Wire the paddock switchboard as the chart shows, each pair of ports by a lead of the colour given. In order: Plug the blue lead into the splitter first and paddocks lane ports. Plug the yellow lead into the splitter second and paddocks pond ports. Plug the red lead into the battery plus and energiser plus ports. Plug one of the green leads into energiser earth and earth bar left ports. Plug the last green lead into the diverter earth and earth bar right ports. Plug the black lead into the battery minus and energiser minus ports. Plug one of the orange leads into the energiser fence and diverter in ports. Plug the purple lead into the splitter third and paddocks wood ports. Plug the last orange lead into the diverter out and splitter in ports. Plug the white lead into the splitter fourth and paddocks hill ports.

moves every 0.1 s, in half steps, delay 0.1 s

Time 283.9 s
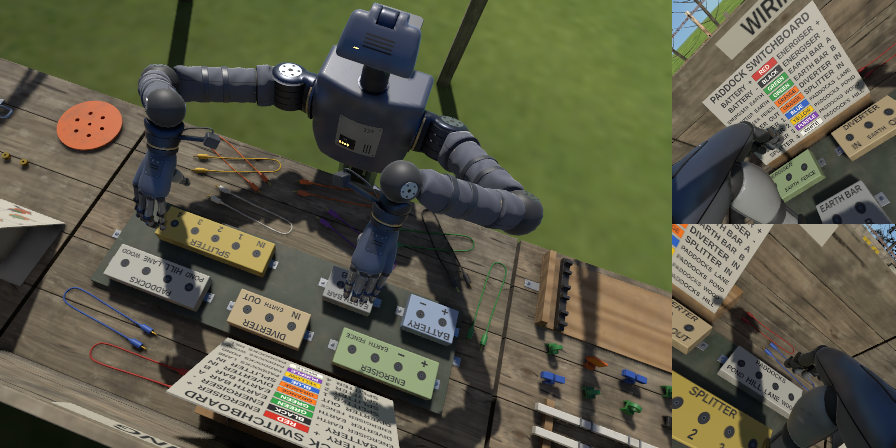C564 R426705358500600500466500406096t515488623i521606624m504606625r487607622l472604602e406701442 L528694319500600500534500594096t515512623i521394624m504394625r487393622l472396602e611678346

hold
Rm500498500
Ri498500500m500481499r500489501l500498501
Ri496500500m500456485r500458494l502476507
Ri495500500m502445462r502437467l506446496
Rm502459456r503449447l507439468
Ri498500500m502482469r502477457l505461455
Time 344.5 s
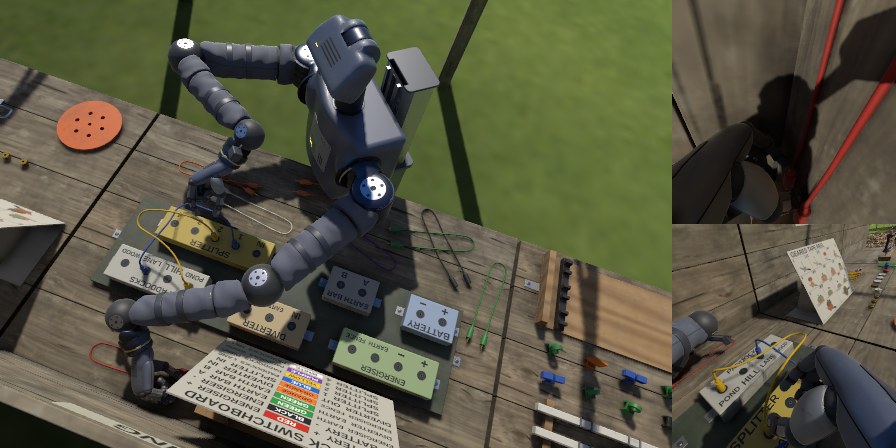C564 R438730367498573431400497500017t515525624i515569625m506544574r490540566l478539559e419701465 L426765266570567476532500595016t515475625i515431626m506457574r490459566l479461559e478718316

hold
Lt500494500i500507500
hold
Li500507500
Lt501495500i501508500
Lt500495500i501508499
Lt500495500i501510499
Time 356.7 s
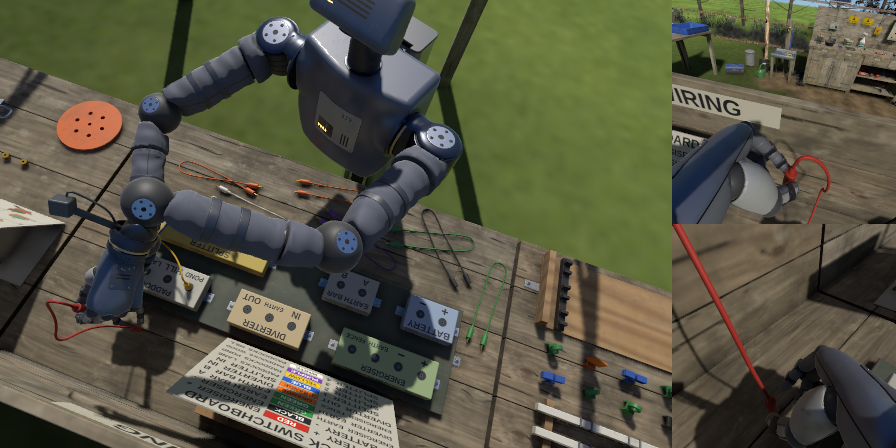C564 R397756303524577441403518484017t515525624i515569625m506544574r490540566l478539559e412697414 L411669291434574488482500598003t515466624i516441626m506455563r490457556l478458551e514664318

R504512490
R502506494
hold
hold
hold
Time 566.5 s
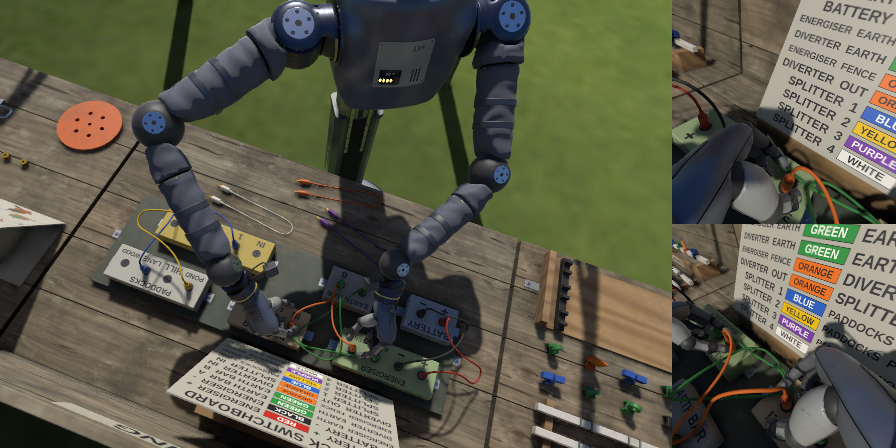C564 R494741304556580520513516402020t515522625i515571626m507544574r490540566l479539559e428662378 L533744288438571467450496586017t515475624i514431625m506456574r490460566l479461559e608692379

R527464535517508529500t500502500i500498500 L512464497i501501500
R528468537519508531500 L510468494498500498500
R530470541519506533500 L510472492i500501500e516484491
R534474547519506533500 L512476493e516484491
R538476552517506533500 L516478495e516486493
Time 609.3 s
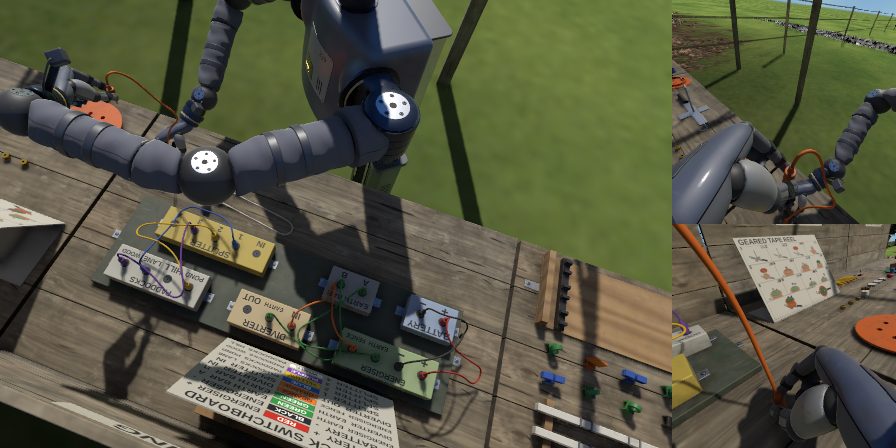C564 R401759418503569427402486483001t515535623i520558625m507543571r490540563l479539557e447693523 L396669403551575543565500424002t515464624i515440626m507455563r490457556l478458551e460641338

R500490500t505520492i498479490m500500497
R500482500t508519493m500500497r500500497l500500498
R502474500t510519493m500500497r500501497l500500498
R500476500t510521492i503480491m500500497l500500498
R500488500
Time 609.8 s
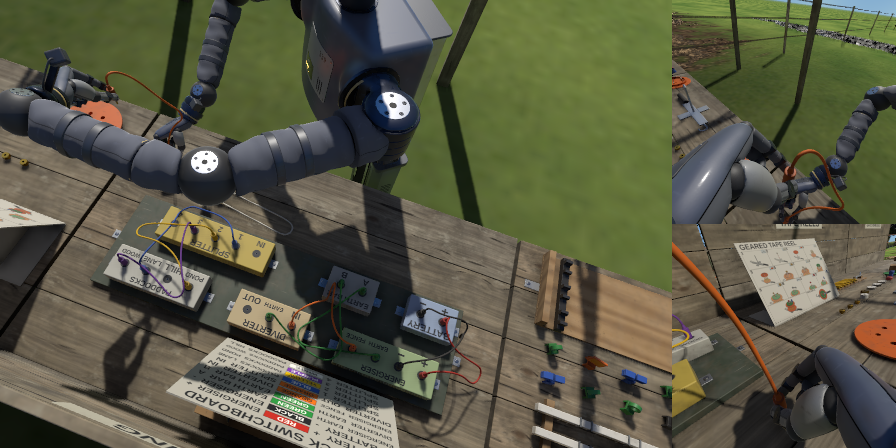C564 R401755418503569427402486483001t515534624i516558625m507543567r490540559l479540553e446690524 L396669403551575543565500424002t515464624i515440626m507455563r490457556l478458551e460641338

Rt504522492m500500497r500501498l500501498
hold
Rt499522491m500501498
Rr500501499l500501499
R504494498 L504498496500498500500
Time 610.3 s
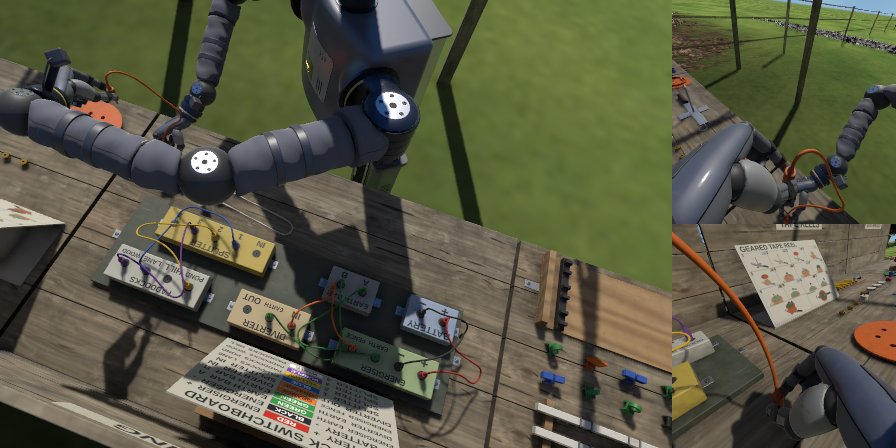C564 R401754418503569427402486483002t519534624i516558625m507544563r490541557l478541551e445689525 L396669403551575543565500424002t515464624i515440626m507455563r490457556l478458551e460641338

R510474490 L512494489500492500500
R519456481 L523494473500484500500
R533448467502500500500 L538506452502474500500
R548448456t499521492r499501499e475484485 L553518436502466500500e579502389
R554450446502500500500 L561530429502464498500e593500392
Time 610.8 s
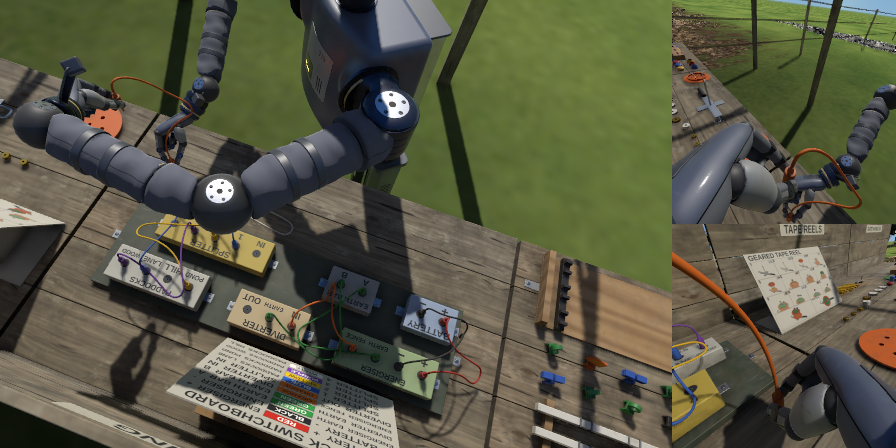C564 R407745413503569428402487483002t519535624i516558625m507544563r490542556l478542551e443686525 L402669396544574550575500434002t515464624i515440626m507455563r490457556l478458551e467641325

R556456444502500500500 L565534429502464498500
R556462446504500500500 L565538429502464500500
R556464446 L565542429502464500500
R558466444e484522447 L565544427502464498500e613502439
R558468442502500502500e484524441 L565546423500464498500e614498451
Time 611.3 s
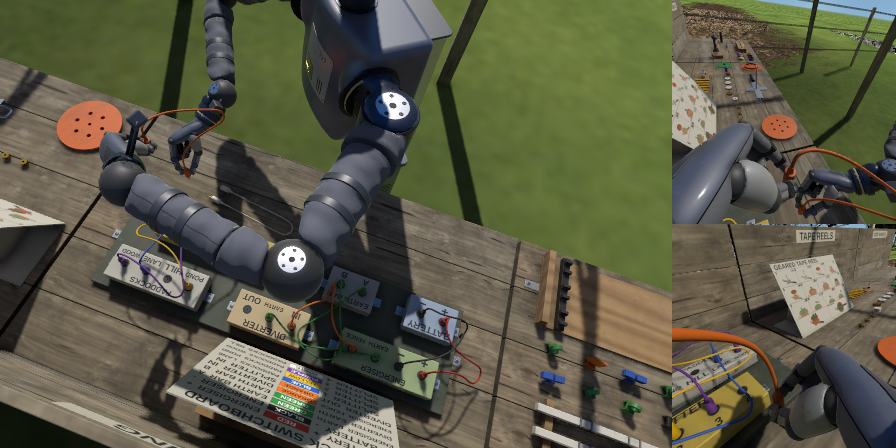C564 R422734398502571429402487483002t518535624i516558625m507544563r490543556l478542550e437688516 L418680377524573564593500464002t515464624i515440626m507455563r490457556l478458551e496643300

R556472442t499521492e489528435 L563548423500466500500e614504461
R556476442502500500500e493532432 L563550425500466500500e613508471
R556478444502500500500e497532428 L561550425500466500500e611510481
R556480444502500500500e501532424 L561550425500466500500e609510489
R554484444502500500500e505530422 L561554427500466500500
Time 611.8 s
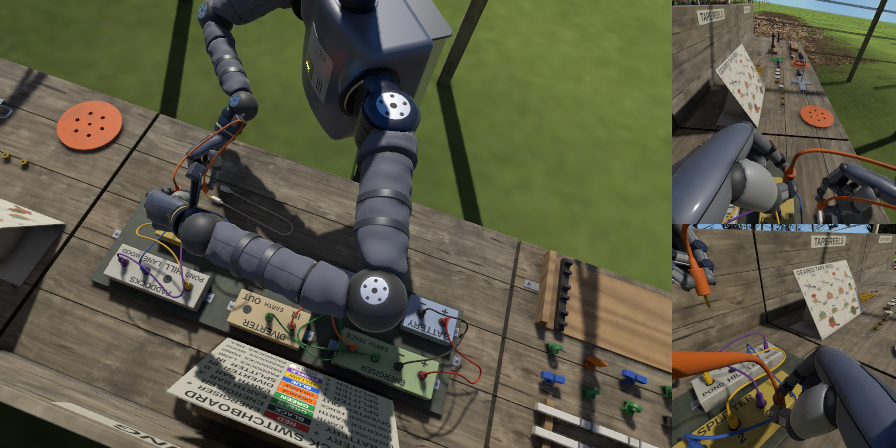C564 R437727383502572431402486483002t515535624i516558625m507544563r490543556l478542550e434696498 L434693356502573569600501497002t515464624i515440626m507455563r490457556l478458551e526644290

R554488446502500500500e509528422 L559556426502466500500
R552492446502500502500t501514495i502486495m500501499e513526422 L557556426502468500500
R550496446502500502500t501509497i501491497e519524423 L557558426500468500500
R550498448502500500500e523522427 L555560428500466500500
R550504450502500500500e527520429 L555562430500466500500
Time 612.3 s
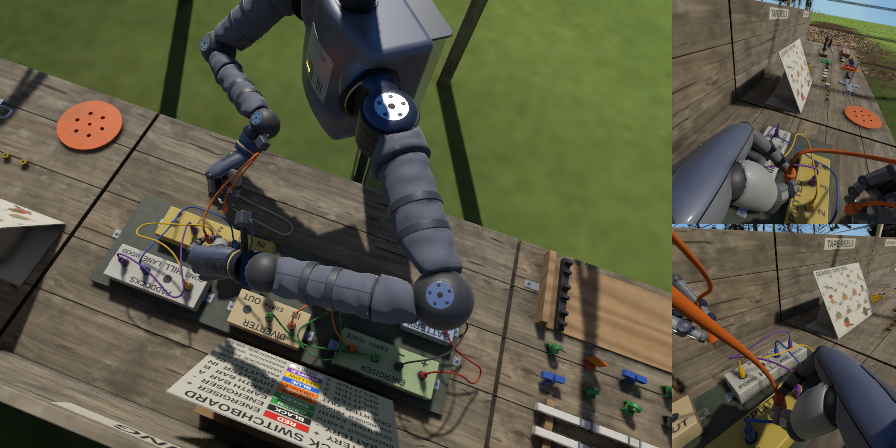C564 R451725368501574432403486483003t514534624i516559625m507545562r490543556l478542550e437703477 L449708336480572567596501528002t515464624i515440626m507455563r490457556l478458551e553647291

R548510450502500500500e529518433 L553564432500468500500
R542514456502500500500e530516443 L547562438500470500500
R529514469e524512463 L532548455500480500500
R519514481e515506479 L519532473500488500500
R513514487500500500500 L515526479500488500500
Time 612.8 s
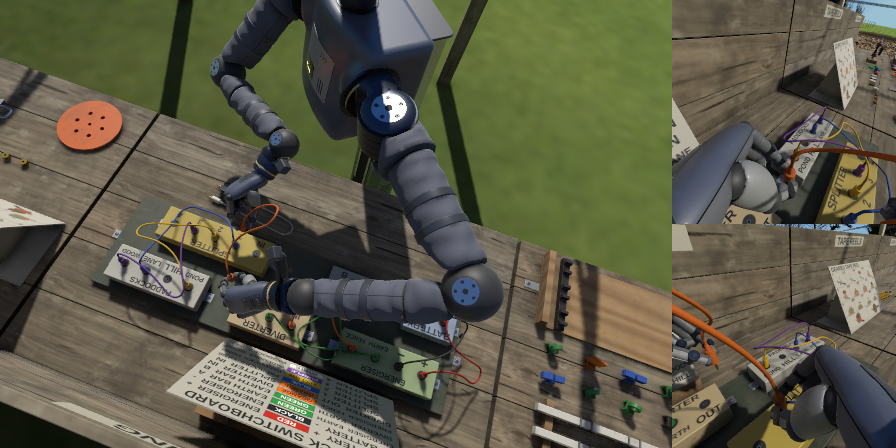C564 R462728356501575434403486483003t514534624i516559625m507545562r490543556l478542550e445708462 L460723320463571560586501551002t515464624i515440626m507455563r490457556l478458551e565647295

R512512489 L515526479500488500500
R513512487t503510497 L515528479498488500500
R517522483 L517538477498488500500
R521544479502500500500 L521558469500484500500
R517556481e523512485 L521568469500486500500
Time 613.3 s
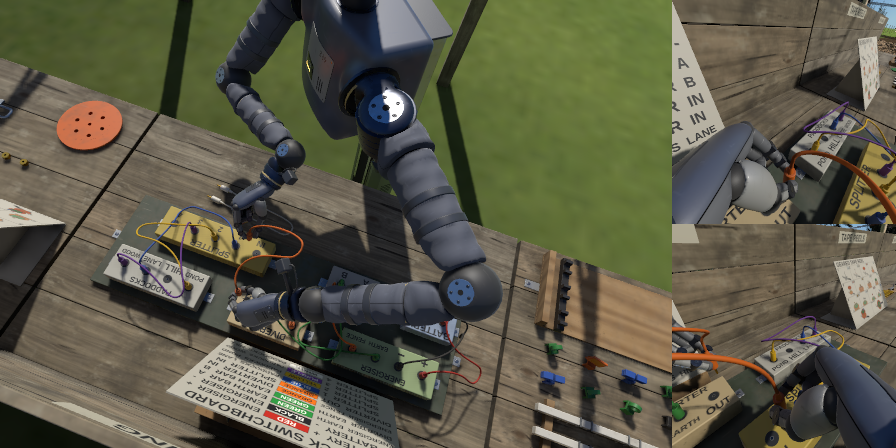C564 R466733352501575434403486483003t515534624i516559625m507545562r490543556l478542550e449710458 L464732314456571555579502561002t515464624i515440626m507455563r490457556l478458551e565648295

R510552488e516508493 L513560481t502487496i502514495
R504538496e510506500 L506540492t502489496i502513495
R502518500
Li502513496
L500498502
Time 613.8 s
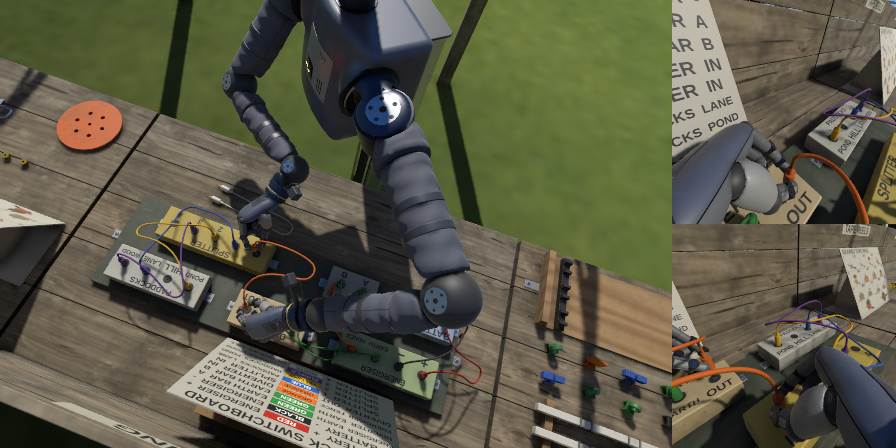C564 R468743350501575434403486483003t515534624i516559625m507545562r490543556l478542550e453712456 L467743310454571553577502564002t515465624i516440626m507455563r490457556l478458551e558650293

L500500500
Lt502488497
hold
hold
hold
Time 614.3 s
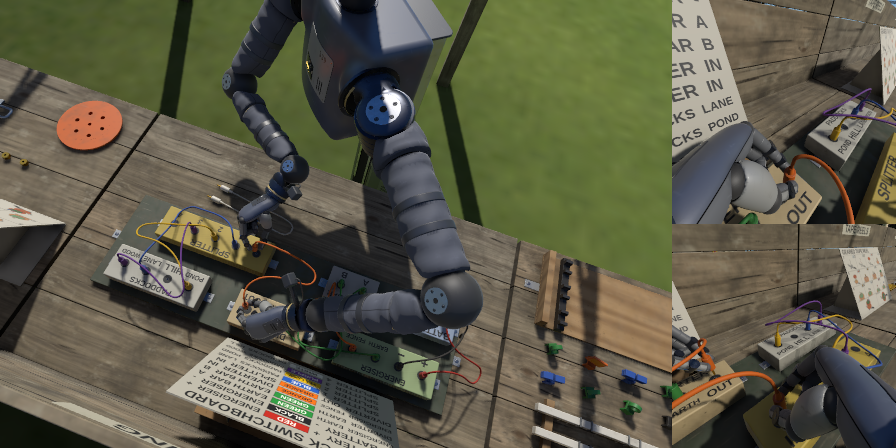C564 R468743350501575434403486483003t515534624i516559625m507545562r490543556l478542550e453712456 L467743310454571553577502564002t515465625i515440626m507455563r490457556l478458551e558650293

hold
hold
hold
hold
hold
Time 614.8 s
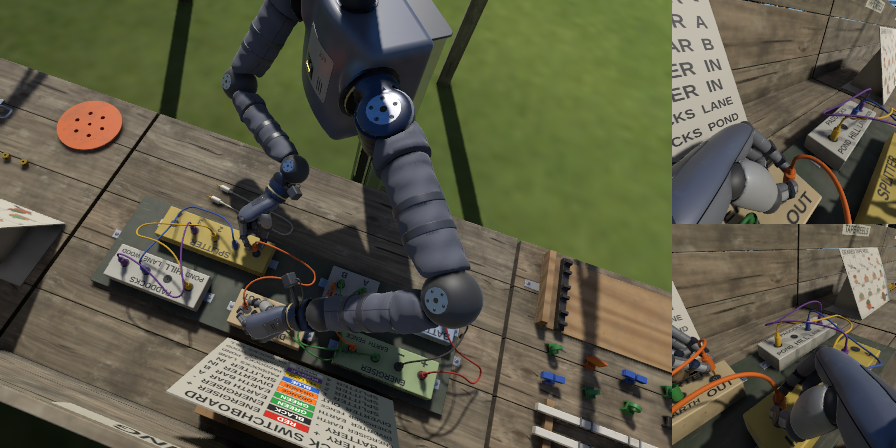C564 R468743350501575434403486483003t515534624i516559625m507545562r490543556l478542550e453712456 L467743310454571553577502564002t515465625i515440626m507455563r490457556l478458551e558650293

hold
R498504500497500486500 L498502500494498494500
R498508498495500474500 L496506500491498488500
R498510500497500480500 L498508502494500490500
R498510500498500492500 L500510504
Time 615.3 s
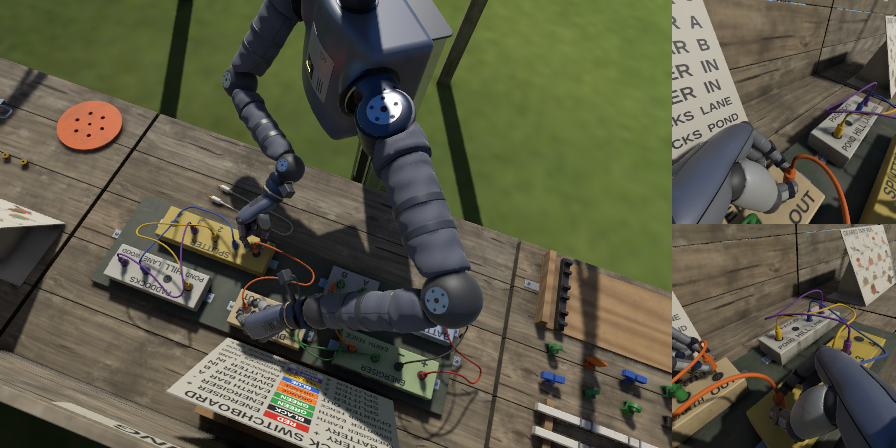C564 R468744350509573433401497483003t515534624i516559625m507545562r490543556l478542550e453712458 L466744310457576550576500565002t515465625i515440626m507455563r490457556l478458551e558650292

R500512500 L500512502
R500512500 L500512500
R500512500 L502512498
R500512500 L502510500
R502514502t501511497i502490497 L500512502t501487496i502514496
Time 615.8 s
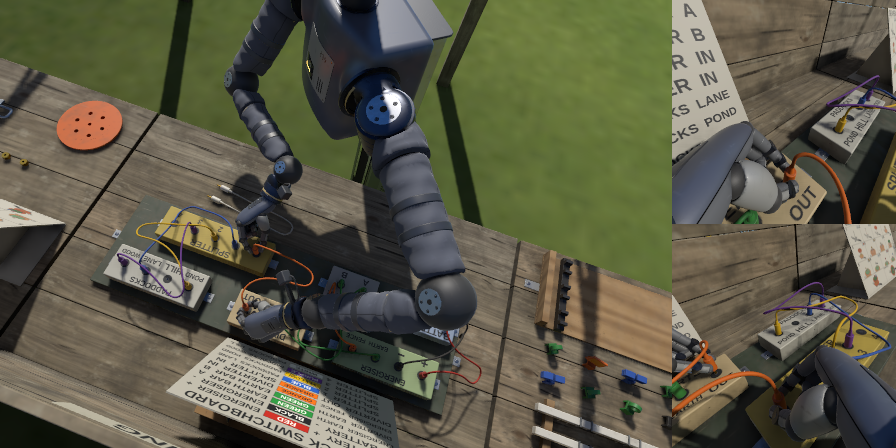C564 R468747349510573432401498483003t516534624i516559625m507545562r490543556l478542550e453713459 L466747310458576550576500565002t516465625i515440626m507455563r490457556l478458551e556651292

R502514502t501513496i502488496e498500498 L500514502t501484495i503516495
R500512500t501516495i502486495 L502512500t501482493i503518493
R500508498t501517494i502483493 Lt501480493i503520492
Rt501519493i503481492 Lt501478492i503522491
Rt502521492i504479491 Lt502476490i505524489
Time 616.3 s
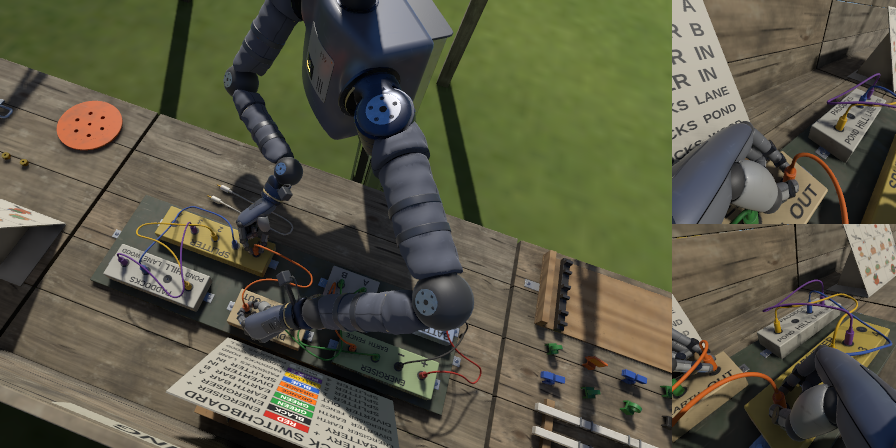C564 R469748350510573432401498483002t516534624i516558625m507545562r490543556l478542550e453713459 L466748310458576550576500565002t516464625i515440626m507455563r490457556l478458551e555652292

hold
Rt502525490i504476489m500500501 L500508500500500498500t502472488i505528487
R502510500502500496500t503534483i505467481l500500501 L502512500502500496500t504463481i508536480
R502516500502500494500t504535482i505466480 L502516502504500494500t504462480i508538479
R502522500502500492500i505465480 L502522502504500494500
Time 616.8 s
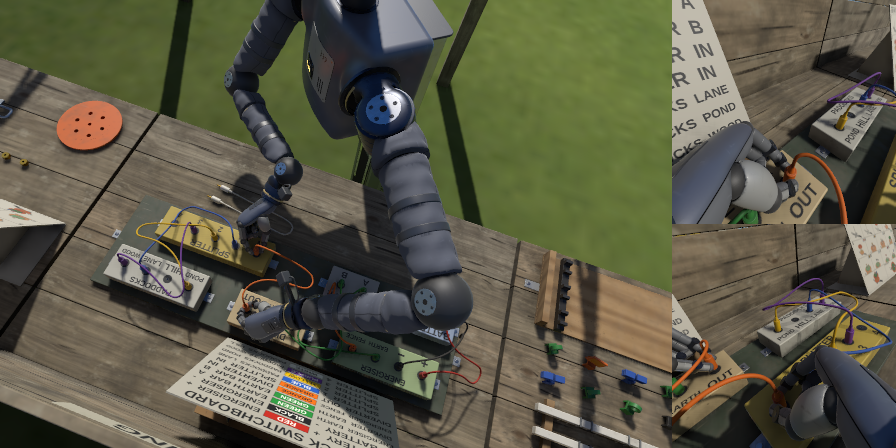C564 R469749350511573432401500483001t516536623i518558625m507545563r490543556l478542551e453713459 L467749310458576550576499565001t516463624i516441626m507455563r490457556l478458551e554652292

R502526500504500492500 L504526502504500492500t504463480
R502530502504500494500 L504528502504502492500
R504526500504500494500 L504526502504502494500
R504528502 L504526502
R504526500 L504524502
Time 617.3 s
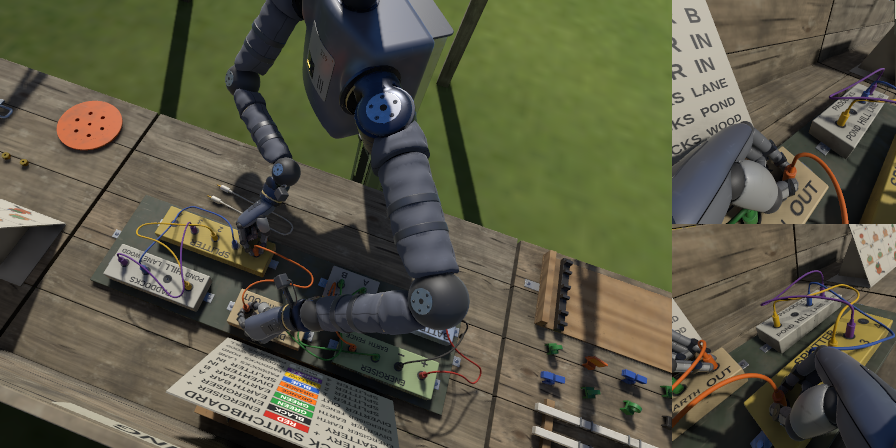C564 R469750350514572432401504483001t517536623i517559625m507545563r490543556l478542551e454714459 L467750310460575552576495565000t516463624i516440626m507455563r490457556l478458551e553653291

R502516500504500504500 L502516502498500500500
R502506500502500510500 L502506502494500504500
R502504500502500508500 L502506502494502504500
hold
L500506502500500498500
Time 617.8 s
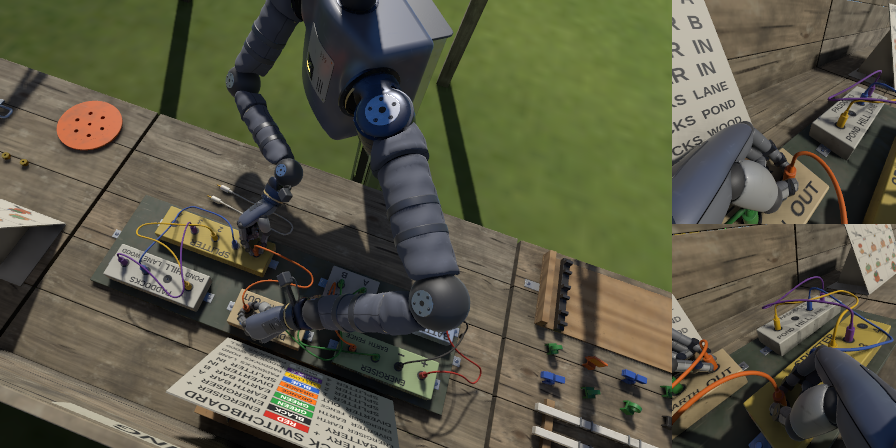C564 R469750350510573432401498483001t516536623i516559625m507545563r490543556l478542551e454714459 L467750310458576550576500565000t516463624i516440626m507455563r490457556l478458551e554653292

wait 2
Rt503527488i505472486 Lt503471486i506531485
Rt501509497i502490497 Lt501490497i502511497
Rt500499500i500501500 Lt500501500i500499500
Rt500498500i500502500 Lt500502500i500498500
Rt500497500i499502500 Lt500503500i500497500
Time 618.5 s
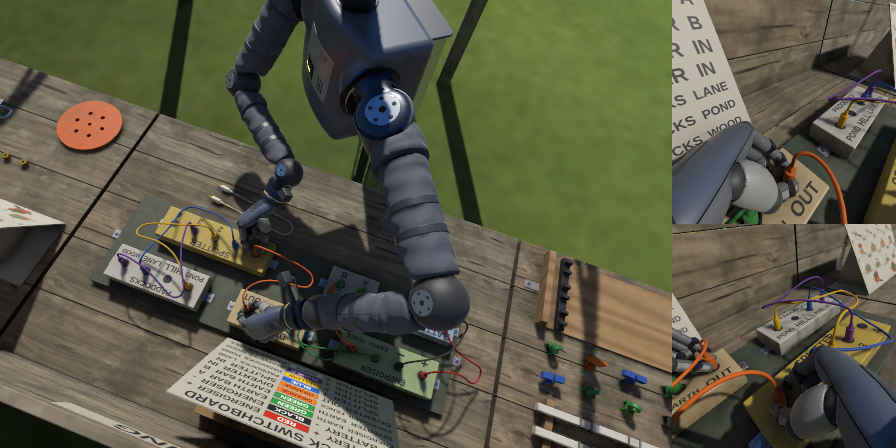C564 R469750350510573432401499483003t517535623i517561626m507545563r490543556l478542551e454714459 L467750310458576549576500565003t516465624i516438626m507455563r490457556l478458551e554653292

Rt500496500i500503500 Lt500504500i500497500
Rt499491501i499507500m500500502r500498504l501498503 Lt499510500i499491499m500502503r500502504l500501504
Ri499506500m500499506r500499504l500499503 Li499494499m500501504l500501503
Rm499500506r500498507l501498505 Lt499506500i499497499m500502507r500502507l501502506
Rt499498500m499500506 Lm499501507r500501504l500501503
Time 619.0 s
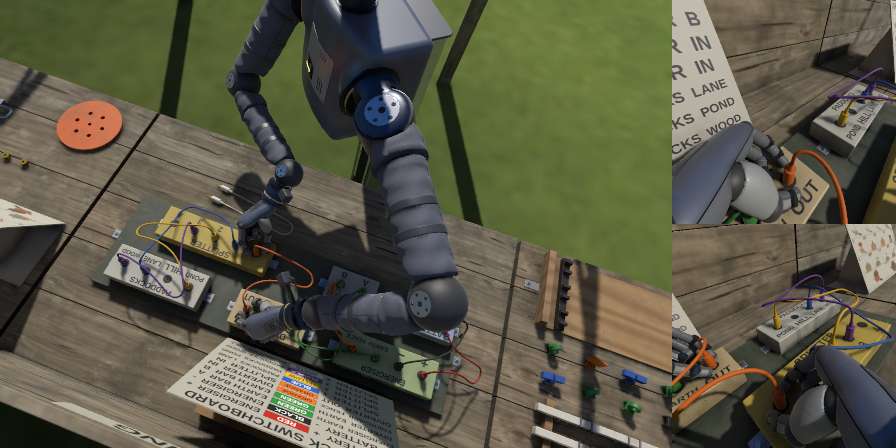C564 R469751350511573432401499483015t516526624i515569626m507545567r490541559l478540554e455714459 L467751311458576550576499565016t515474624i515430625m507456566r490459559l478459554e553653291

R500496500r500500504l501500502 L500500500i500501500m499500506r500500504l500500503
R500478504r500500502l501500502e488492499 L504490496m500500502r500500502l500500502
R500454510502498502500m500500502r500500502e480486497 L506478490m500500502r500500502
R501430514512492507500l500500502e470476489 L507468488m500500502r500500502
R503420518524486511500r500500502l500500502e463468476 L507466488l501500501
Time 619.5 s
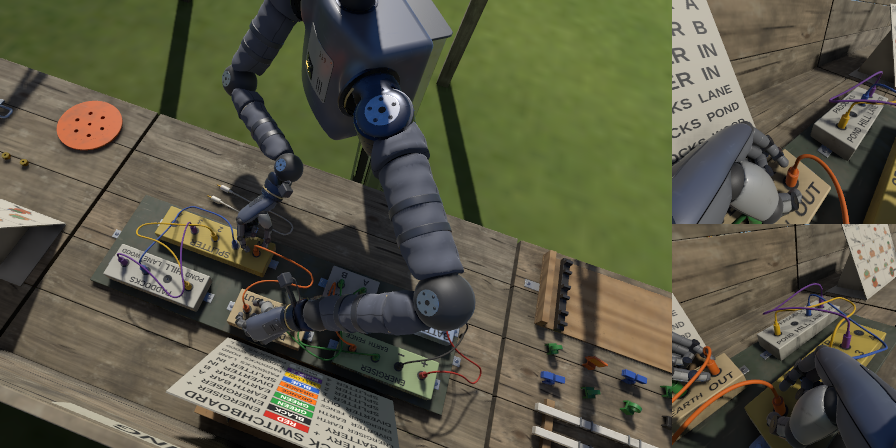C564 R469744351511574434402498482017t515525624i515569626m506545572r490541565l479539558e452713459 L468748309458576550576499565016t515475624i515431625m506457573r490459564l478460558e555652292

R505428518529482513500m500500501e463464468 L506468490m500499501r500501501
R503444516531482515500m500499501e469464467 L504470494
R501458516529482517500e473464469 L504472496
R499468518529482517500m500499501e475464471 L508476498
R497476520529484517500m500500501 L510478500
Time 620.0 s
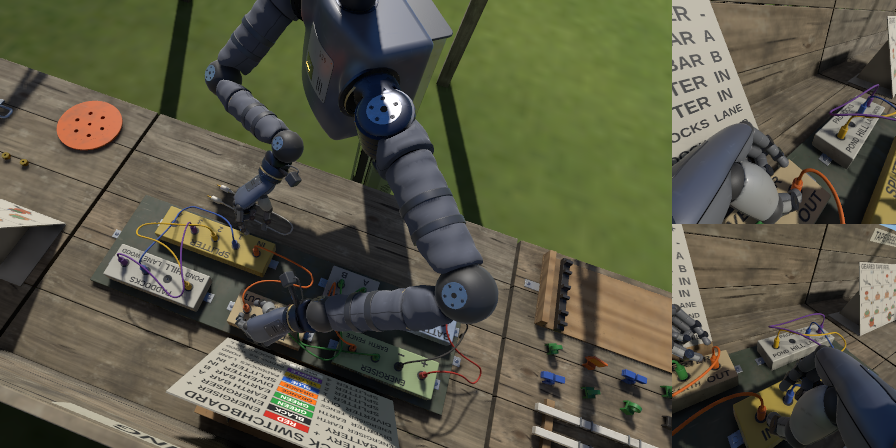C564 R469729357508590457407491465016t515525624i515569626m506544573r490541566l478539560e444704452 L469740307458576550576499565017t515475624i515431625m506456574r490460566l479460559e564648294

R493482522529484517500 L510478502
R491488522529484517500 L512480503
R489492524529484517500 L514482503
R485498525527484519500e492488494 L516484503
R483502525527484519500e496494498 L518484505
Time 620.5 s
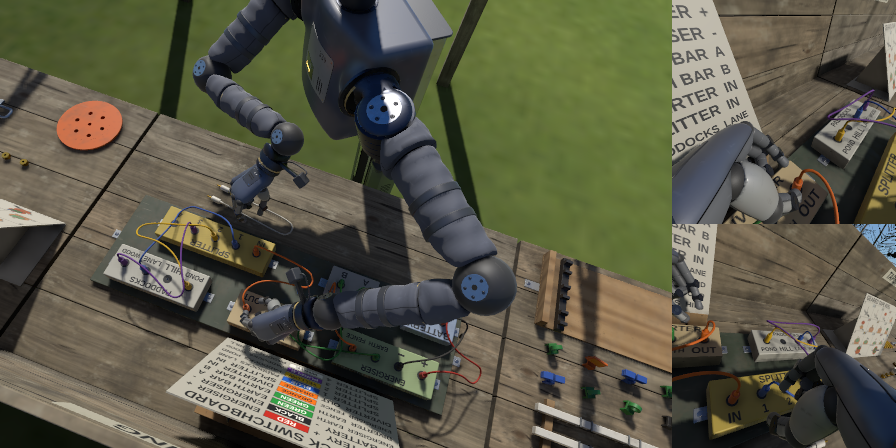C564 R467725364496599483415488449016t515525624i515569626m506544574r490541566l478539560e439696446 L473734307458576550576499565017t515475624i515431625m506456574r490460566l479460559e570646297

R481506527527484519500e496494500 L518484507
R479508527527484519500e498500504 L520486507
R477512529527484521500e498504510 L522488507e525492515
R475516531527484521500e494500510 L524490507e525494515
R471520533525484521500e489496514 L524490507e525494515
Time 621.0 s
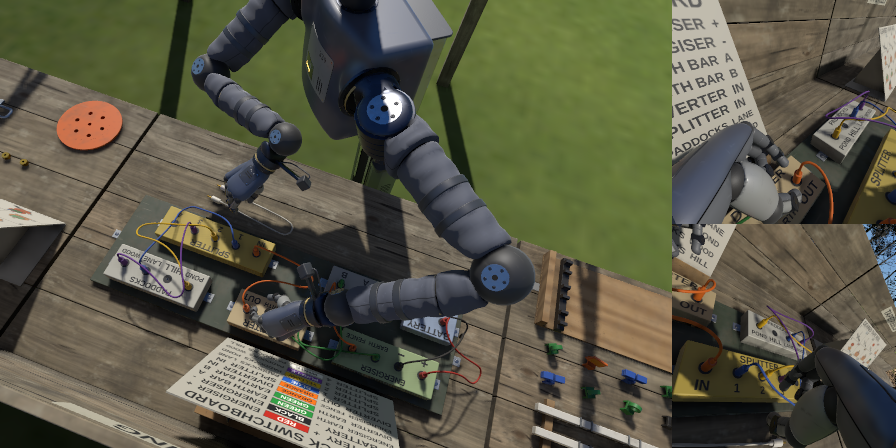C564 R460727372478597507426488433016t515525624i515569626m506544574r490541566l478539560e438695447 L478731309458576549576499565017t515475624i515431625m506456574r490460566l479460559e577644300

R469522533525484523500e487494515 L526490507e521488513
R467526535525484523500e496496508 L528492507e512476508
R465532535525484523500e481484515 L528494509e506472506
R463536534523484521500e477478515 L528498509e506476506
R460540536523484523500 L528500507
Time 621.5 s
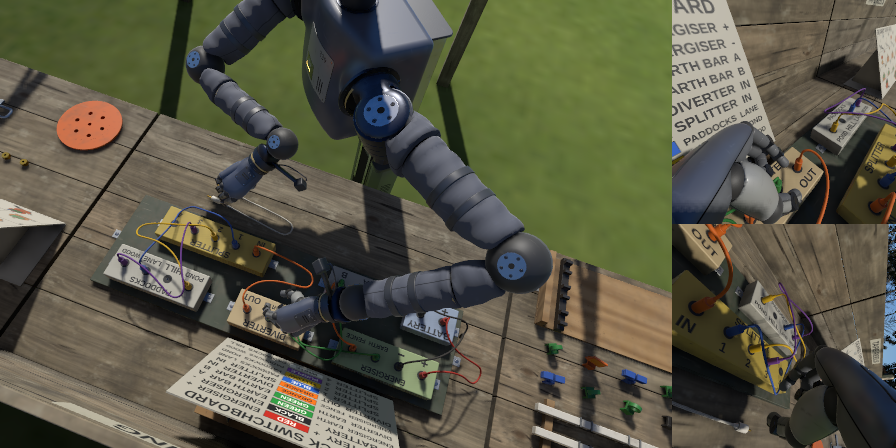C564 R450734382456587524440491421016t515525624i515569626m506544574r490541566l478539560e434693451 L486728311458576549576500565017t515475624i515431625m506456574r490460566l479460559e582639304

R460546536523482523500 L528502509
R460550536523482523500 L526504509
R463558534521484521500 L520510507
R465562531517486519500 L514514505
R475558519510492510500e511526526 L508510500
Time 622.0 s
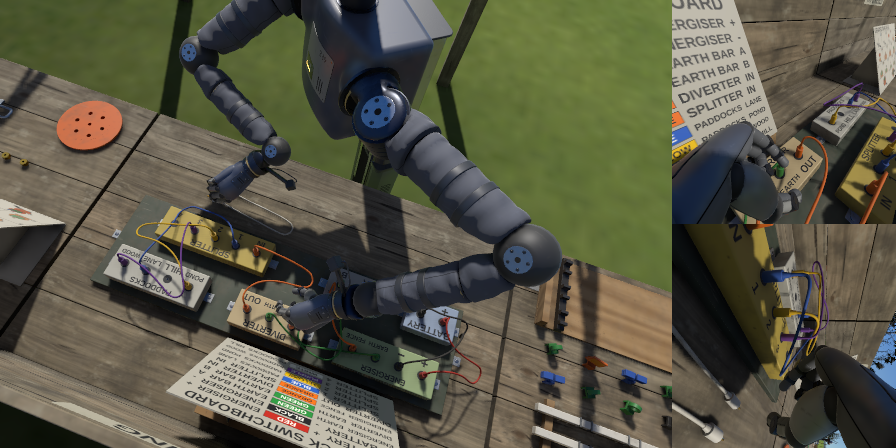C564 R439747392435569532454498411016t515525624i515569626m506544574r490541566l478539560e430690456 L492730312458576550576499565017t515475624i515431625m506456574r490460566l479460559e584635305

R488548509504496502500e519538529
R496528506e513526519
R498508502500500500500 L500500502
hold
hold
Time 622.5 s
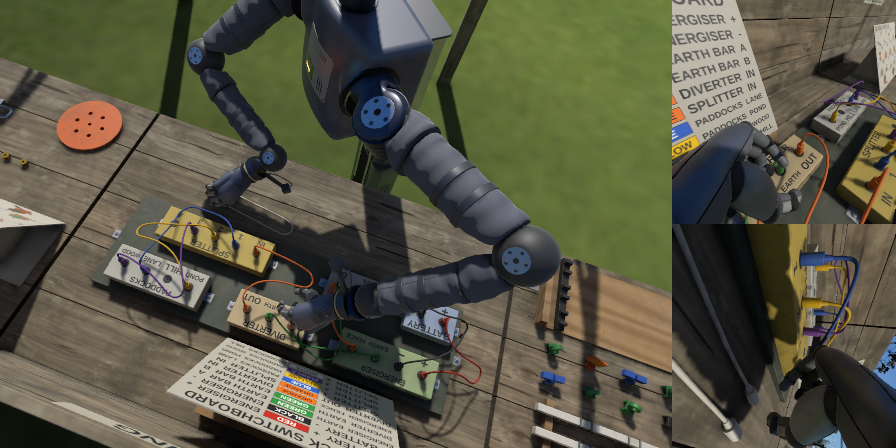C564 R436755394432566532457500410016t515525624i515569626m506544574r490541566l478539560e433696460 L493731312458576550576499565017t515475624i515431625m506456574r490460566l479460559e583635305

R500518500
R500536500498502498500
R500540502
R502534500e518520507
R502526500e518520511
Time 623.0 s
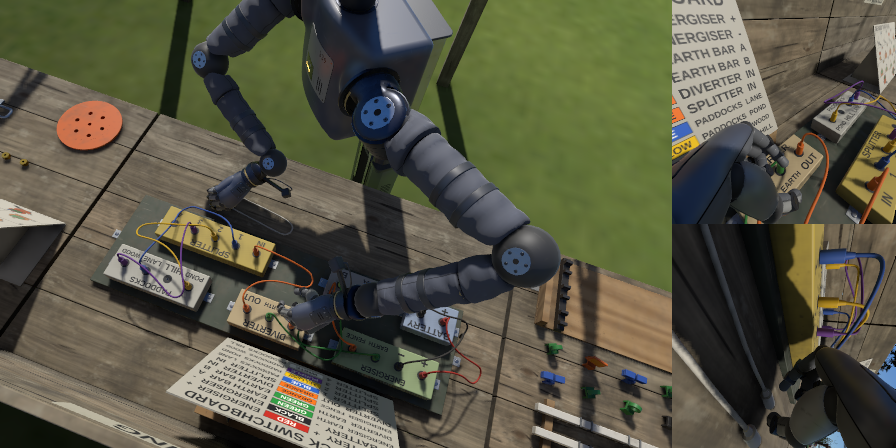C564 R436762394433567533456500410016t515525624i515569626m506544574r490541566l478539560e435698461 L493731312458576550576499565017t515475624i515431625m506456574r490460566l479460559e583635305

R500518500e514518511
Re506510508
R500502500
Ri500499500
hold
Rt501503501i500495500
Rt500504501i500494500
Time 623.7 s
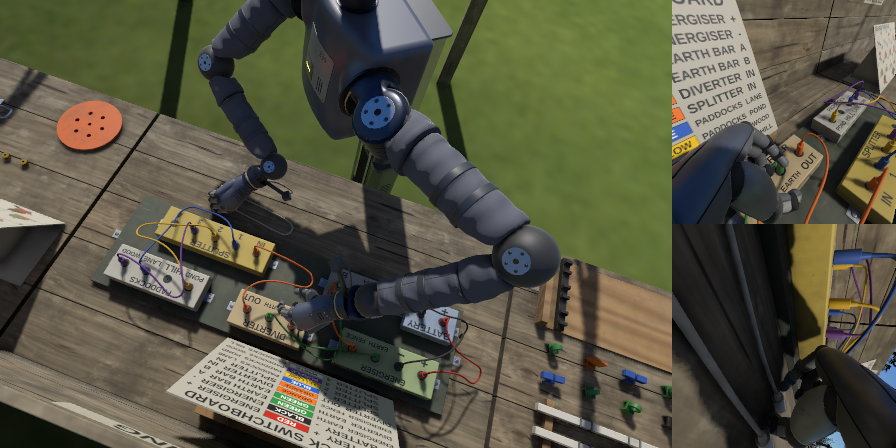C564 R436765394433567533456499410016t514525624i515569626m506544574r490541566l478539560e438702462 L493731312458576550576499565017t515475624i515431625m506456574r490460566l479460559e583635305

Rt501505500i501493500
Rt501507500i501493500
Rt501507499i501492499
Ri501491499
Rt500505499i501492499
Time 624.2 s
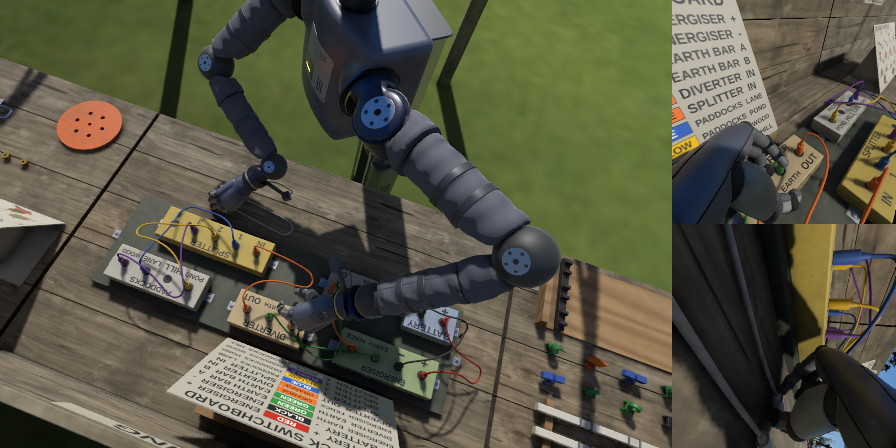C564 R436765393433567532456499410006t514532625i515562626m506544574r490541566l478539560e438702462 L493731312458576550576499565017t515475624i515431625m506456574r490460566l479460559e583635305

Rt501503499i501494498
Rt501512496i502486495m500500498r500500498l501500498
Rt502520493i504479491m500500497r500500497
R500500502t502522492i504477490l501500497
R500490502m500500497r500500497
